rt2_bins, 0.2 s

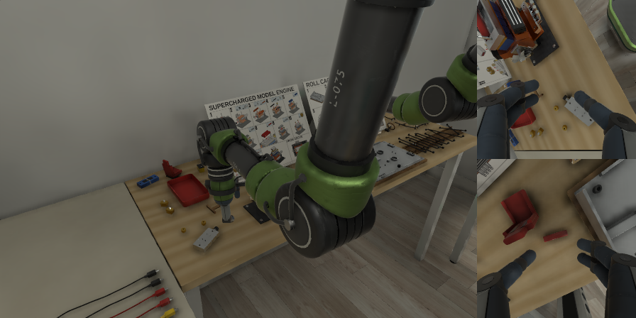R 567 -314 846, -1 1 -100, -49 -87 0, 59, tips 0 -39 145, 12 37 146, -12 38 146. L 489 157 893, 32 -34 -88, -71 53 -46, 51, tips 0 35 145, 12 -33 147, -12 -34 147. Base. Camera -102 480 1421, 75 -44 -50, -52 -85 -3

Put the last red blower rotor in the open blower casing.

0 128 128 128 128 128 128 135 128 128 128 128 128 128 128 128 128 139 140 113 130 145 177 153 128 128 128 128 128 128 128 128 128 128 128 128
